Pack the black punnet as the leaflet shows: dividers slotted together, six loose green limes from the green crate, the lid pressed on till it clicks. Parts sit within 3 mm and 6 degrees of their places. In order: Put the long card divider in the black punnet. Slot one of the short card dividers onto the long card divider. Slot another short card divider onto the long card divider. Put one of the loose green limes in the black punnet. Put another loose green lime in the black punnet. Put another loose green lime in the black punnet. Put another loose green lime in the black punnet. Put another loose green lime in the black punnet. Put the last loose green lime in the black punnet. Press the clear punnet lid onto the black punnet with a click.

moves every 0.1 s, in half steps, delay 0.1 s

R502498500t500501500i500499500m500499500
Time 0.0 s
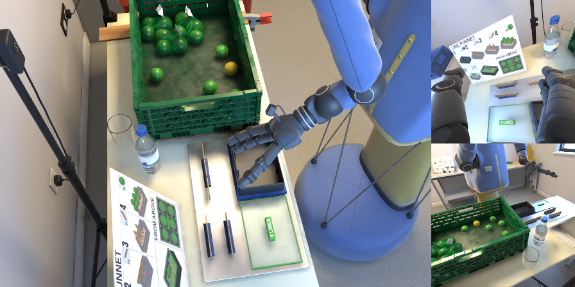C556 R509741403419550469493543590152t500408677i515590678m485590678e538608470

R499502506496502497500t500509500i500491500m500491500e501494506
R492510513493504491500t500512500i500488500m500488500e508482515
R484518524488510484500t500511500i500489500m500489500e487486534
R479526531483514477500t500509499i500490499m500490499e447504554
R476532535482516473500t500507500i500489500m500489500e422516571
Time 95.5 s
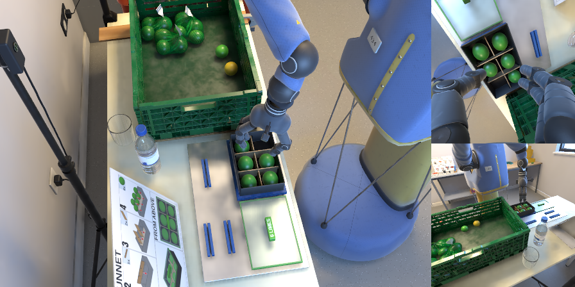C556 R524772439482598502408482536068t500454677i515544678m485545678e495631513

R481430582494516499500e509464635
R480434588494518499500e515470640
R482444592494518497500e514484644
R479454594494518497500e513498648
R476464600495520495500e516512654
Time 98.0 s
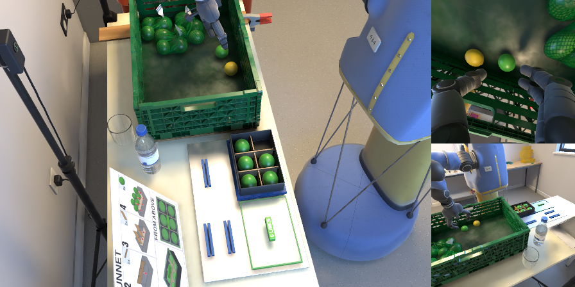C556 R495782562528596498463512592068t500454677i515544678m485545678e528674650

R499500504
hold
hold
R506508501497506506500
R512520502494510511500
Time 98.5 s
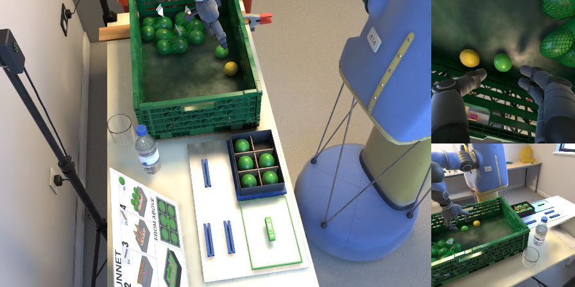C556 R495784563526597498465511593068t500454677i515544678m485545678e530675652

R520538501492512513500
R521550497492510511500e537572538
R517548497e521556523
R510536498e507536509
R505518497
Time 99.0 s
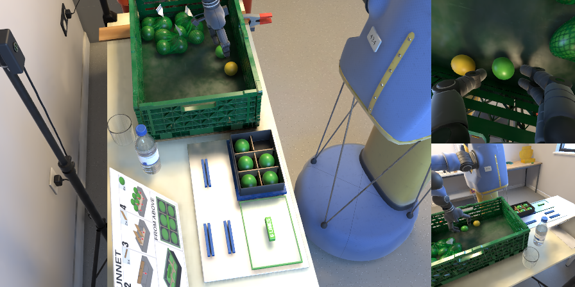C556 R498794563519598493470513595068t500454677i515544678m485545678e536687659

R504504499500502502500
hold
hold
Rt500512500i500489500
R500498498t500514500i500487500
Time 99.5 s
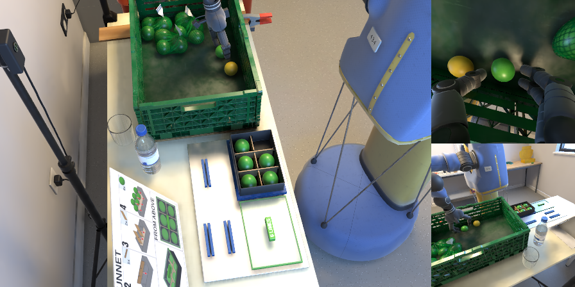C556 R499796563518598492471513595066t500455677i515543678m485545678e537689659

hold
hold
Rt500503500i500497500
Rt500504499i500495499
Rt500506498i500493499
Rt500507497i500492498
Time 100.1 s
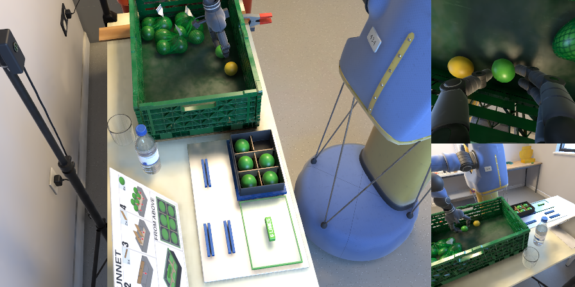C556 R498796563518598492471513595049t500467677i515533679m485545678e536689659

Rt500507497i500490497
Ri500489497
Ri500488496
hold
R502494498
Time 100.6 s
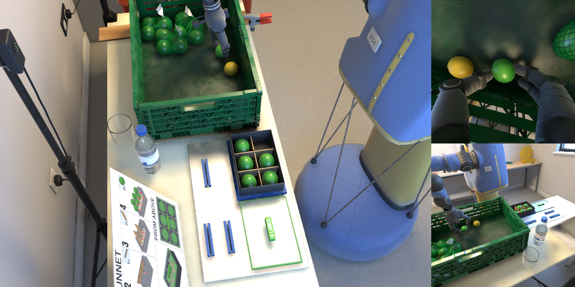C556 R498796563518598492471513595047t500468676i515531678m485545678e536689659

R500480500
R498464498
R501444480500496502500
R506428459499494504500
R514416439501490508500e477452478
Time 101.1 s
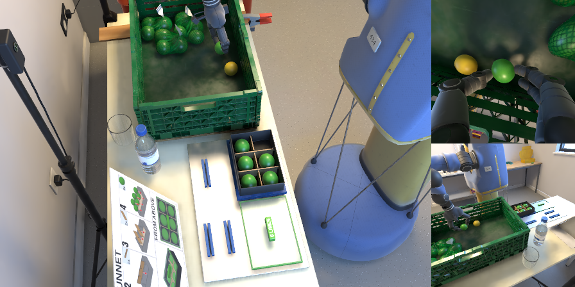C556 R498790562518598492470513594047t500468676i515530678m485545678e536688659

R517416432500488510500e474442472
R520414424498488512500e476440470
R522420424498488512500
R525426419498486512500
R526434413498484512500e467432450
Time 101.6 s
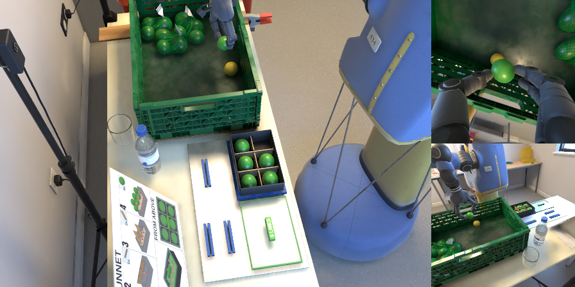C556 R502767542507600494458509590047t500468676i515530677m485545678e527668647

R529442405498482512500e463424438
R531452408500484512500e462428431
R522470437499490506500e477458456
R513486468498494502500
R506494487
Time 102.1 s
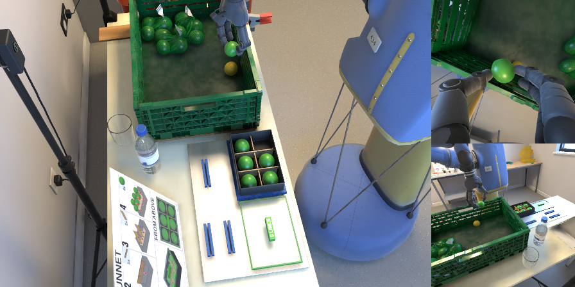C556 R508755523498600495447503585047t500468676i515530677m485545678e519651633

R506496487498498500500
R506492485
R506492485500498502500
R506492485500496502500
R506494487
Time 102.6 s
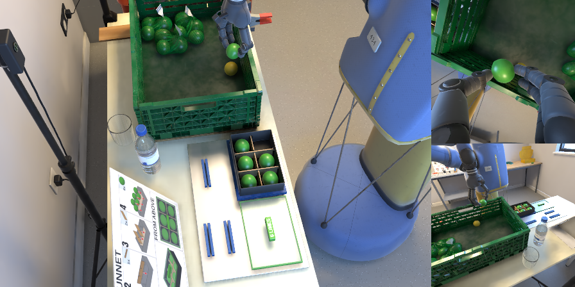C556 R509754519498600494445504583047t500468676i515530677m485545678e517649630

R506494487500498500500
R506494487
R508492485500498502500
R508494485500496502500e502486488
R509494479502496500500e512448476
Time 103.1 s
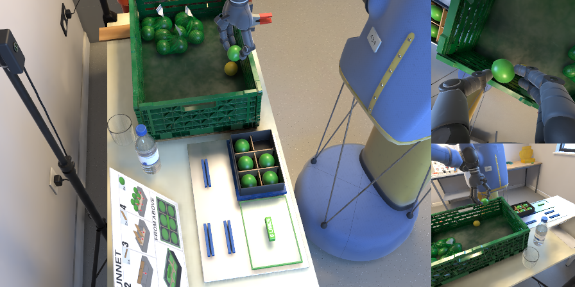C556 R510753516497600494443504582047t500468676i515530677m485545678e515647626

R510494477500496500500e532414464
R507492483e550394463
R506488489500498502500e559390461
R514482462502494502500e528418440
R528480423502486502500e474468423
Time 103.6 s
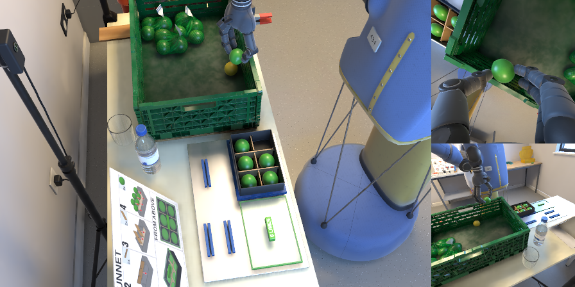C556 R511752511497600495441502580047t500468676i515530677m485545678e524623615

R534482398504482501500e429508412
R537484394505482497500e423520407
R539488395503482494500e443502396
R540494397503482492500e461486389
R539504395504482490500e462490383
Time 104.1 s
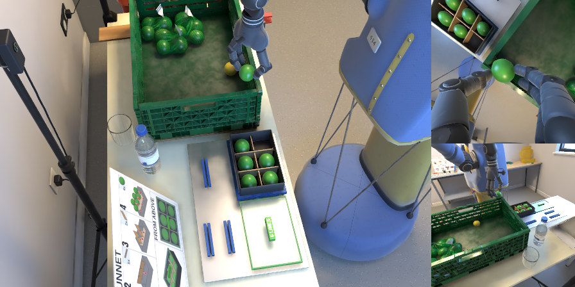C556 R519749488498600499430500571047t500468676i515530677m485545678e511617588

R536520396504482486500e460506382
R531540408502484486500e454524390
R529560419502486484500e450542395
R521580441500486486500e447558413
R514596462500486486500e444572431
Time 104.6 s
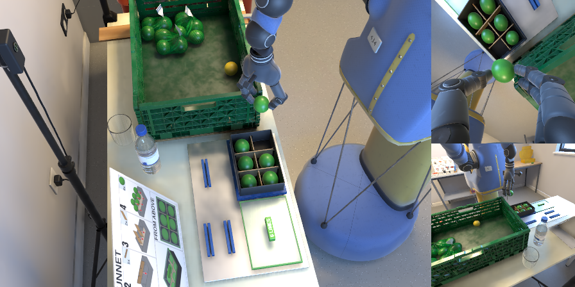C556 R528756462509599504420505560047t500468676i515530677m485545678e501619554

R506596485500488488500e449574454
R502590498499490492500
R501568506499494496500
R499542506500498498500
R500518502500498500500
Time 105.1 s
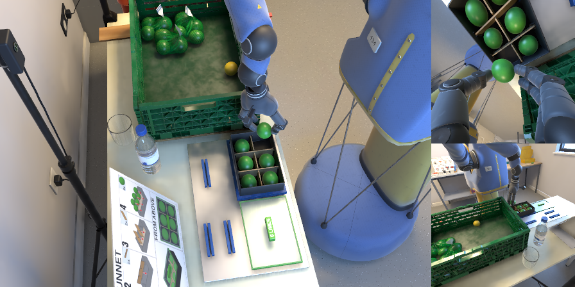C556 R530780458519598507415513551047t500468676i515530677m485545678e489635541

hold
hold
hold
R502512498
R503526496
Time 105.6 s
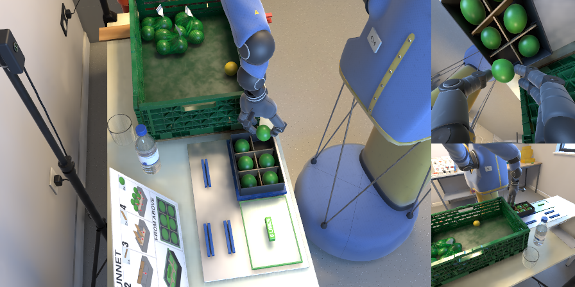C556 R530783458519598507415513550047t500468676i515530677m485545678e488637540

R503532496
R502526498
R504514501
hold
hold
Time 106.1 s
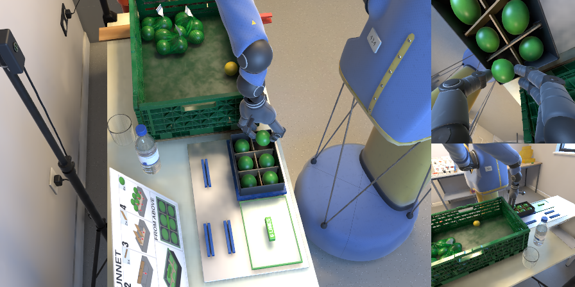C556 R530790458519598507415513550047t500468676i515530677m485545678e485643537

hold
Rt500488500i500512500
Rt500483500
Rt500483500i500513500
Rt500491500i500510500
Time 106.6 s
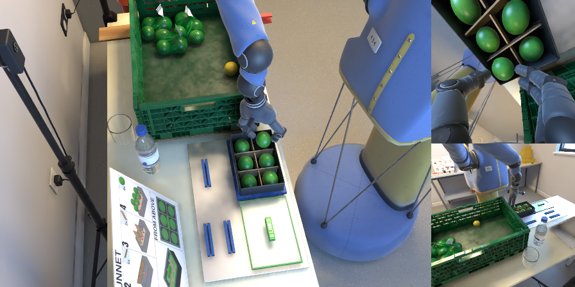C556 R530789458519598507415513550058t500460676i515537677m485545678e485642537

Rt500501501i500503501
Rt500505501
Ri500498501
Ri500498500
hold
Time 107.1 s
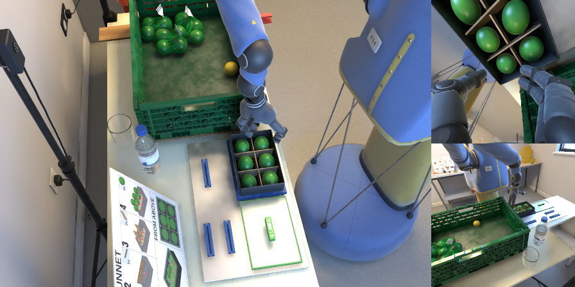C556 R530789458519598507415513550066t500455677i515543678m485545678e485642537

hold
R503484496500502502500t500504500i500496500m500496500e508488503
R502470490500506502500t500505500i500495500m500495500e511478506
R504466474497516506500t500505500i500495500m500495500
R504474460496528510500t500505500i500495500m500495500
R503482456494534513500t500504500i500496500m500495500
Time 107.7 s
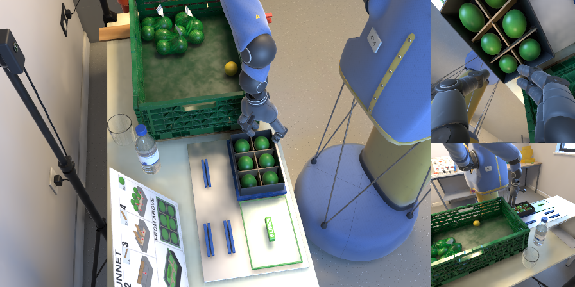C556 R530784455516599504419511557056t500460677i515538678m485540678e487639537

R503484458492534515500t500501500i500499500m500499500
R504488462490534513500t500506499i500496499m500496499
R506490462488534512500t500501500i500499500m500497500e504496490
R506494464488534512500t500505499i500496499m500496499e502498486
R506494464486536512500t500498500i500500501m500499500e500500484
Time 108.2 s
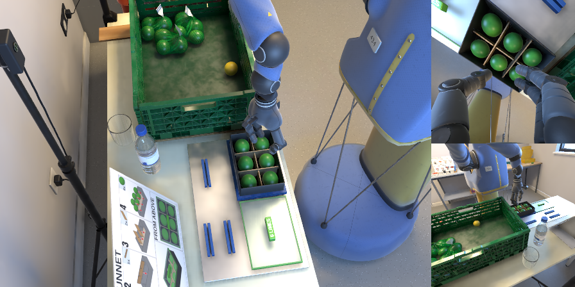C556 R530782444504600493440508579047t500466676i515534678m485535678e488637533

R503496466486536510500e498504486
R503498466487534508500i500501500e499504482
R505500466487534506500
R505498466487534504500
R503498466487536504500
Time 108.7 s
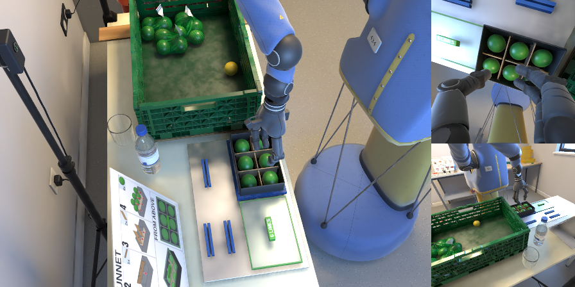C556 R530781435493598482468515593048t500464676i515534678m485534678e489637526

R503498468488536502500
R505500468488536500500e502506472
R503500466488536500500
R503500466490536498500
R503500466490536496500
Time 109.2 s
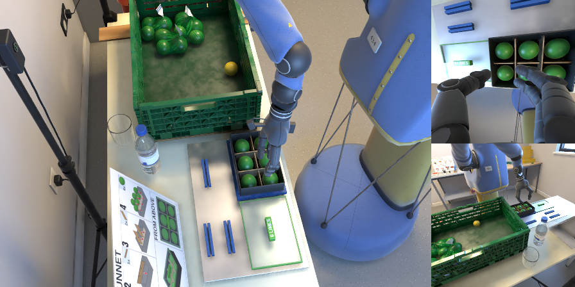C556 R530781426485596476500525597048t500464676i515534678m485534678e490638518

R503500466491536495500
R503500466493536495500
R501500466493536493500e505508470
R503500466495536491500
R502500464496536489500
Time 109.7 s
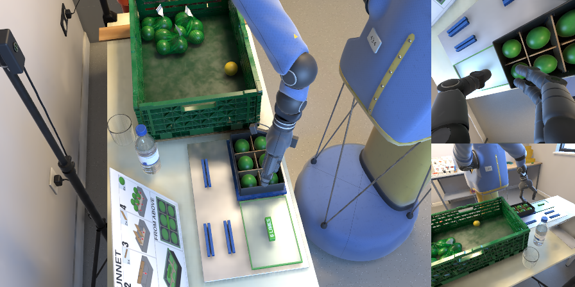C556 R530782417482595475533530589048t500464676i515534678m485535678e491640509

R504502464498536490500
R501502466500536490500
R502500464500536488500
R502500464502534488500e502514472
R504500464504534488500e505512468
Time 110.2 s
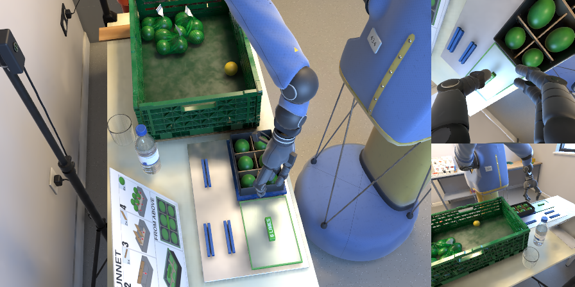C556 R530783408485597480564525572048t500464676i515534678m485535678e491643502

R504500462504536488500e503516468
R502502462504536486500e501522470
R500502462506536487500
R500500460508534487500
R503500458510534487500
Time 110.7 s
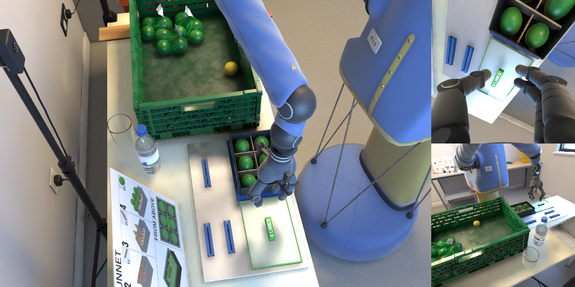C556 R530784397492599490588512546048t500464676i515534678m485534678e493648491

R501502458510534489500
R501502454509534491500
R501502452509534491500
R504502458507526495500
R503502470502518498500
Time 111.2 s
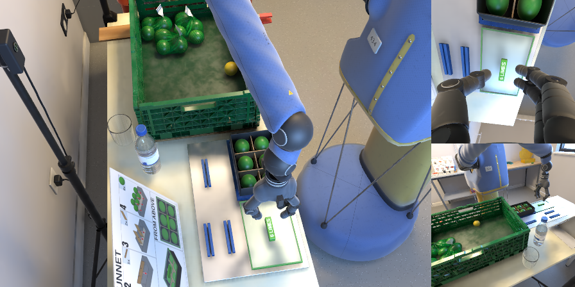C556 R530784387499600499598501520048t500464676i515534678m485535678e495654481

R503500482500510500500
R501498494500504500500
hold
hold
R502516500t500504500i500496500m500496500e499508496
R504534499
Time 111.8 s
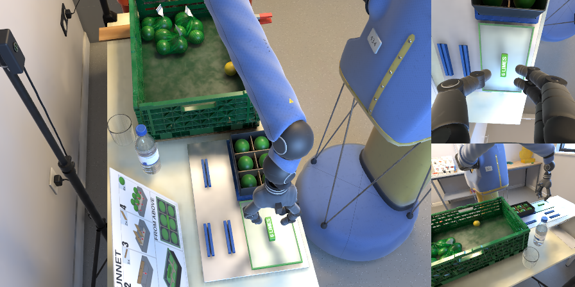C556 R530785384500600500599500514048t500464676i515534678m485534678e496656477

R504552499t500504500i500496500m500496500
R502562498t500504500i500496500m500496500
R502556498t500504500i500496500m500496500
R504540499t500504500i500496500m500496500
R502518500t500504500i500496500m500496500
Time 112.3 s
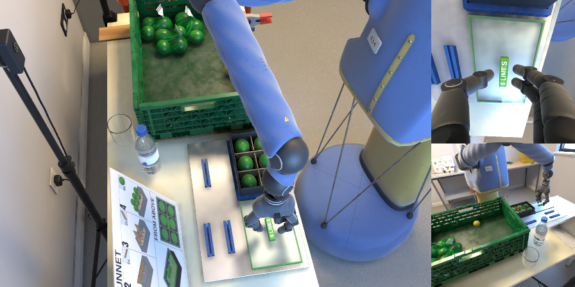C556 R530799383500600500599500514035t500471676i515528678m485528678e494664474

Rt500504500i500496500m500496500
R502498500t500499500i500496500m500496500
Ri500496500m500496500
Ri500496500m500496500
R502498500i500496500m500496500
